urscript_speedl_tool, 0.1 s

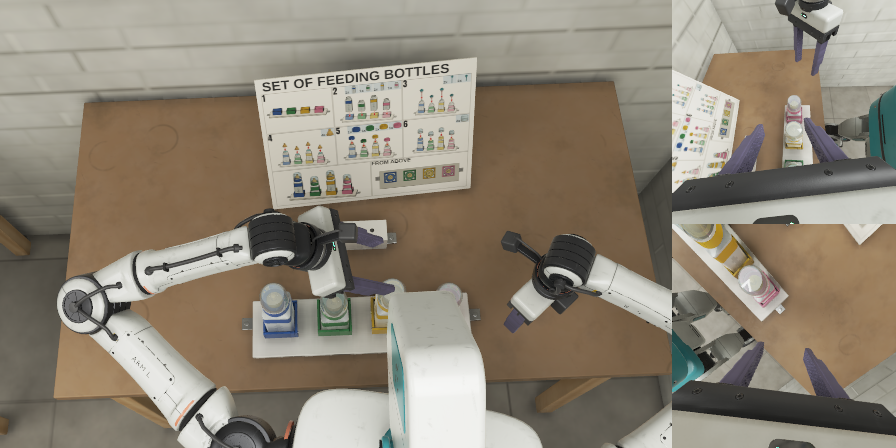R 318 1268 356, 0 100 0, 75 0 66, 74. L 54 1162 403, 60 79 12, 20 0 -98, 74. Base. Camera 1446, -1 93 38, 100 1 0

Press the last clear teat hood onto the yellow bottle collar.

speedl(in_tool([0.000, 0.000, 0.000, 0.00, 0.00, 0.00]), a=5) # right
rq_move(108) # right
speedl(in_tool([-0.002, 0.001, 0.006, 0.00, 0.00, 0.00]), a=5) # left
rq_move(108) # left
set_base([0.000, 0.000, 0.00])
